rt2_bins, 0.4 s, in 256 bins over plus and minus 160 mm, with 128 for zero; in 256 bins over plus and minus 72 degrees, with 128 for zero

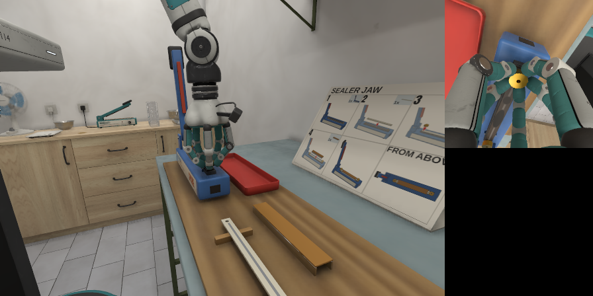R 555 -117 101, 0 0 -100, -89 45 0, 21, tips 0 -19 145, 18 -6 146, 11 14 145, -10 15 146, -18 -6 146. Camera 473 -615 266, 22 94 -25, 97 -24 -4

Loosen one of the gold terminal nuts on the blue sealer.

0 127 128 128 128 128 57 215 128 126 128 131 126 128 130 129 128 127 130 129 126 127 128
